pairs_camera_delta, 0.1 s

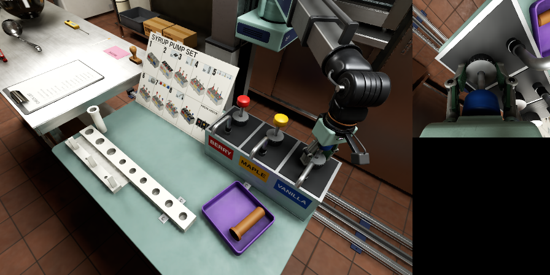R 302 56 606, -2 66 75, -97 15 -16, 51. Base. Camera 634, 2 -66 -75

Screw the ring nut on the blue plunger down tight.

position x=+0 y=+0 z=+0 rotation rx=+0.0 ry=+0.3 rz=+0.3 grip=-10
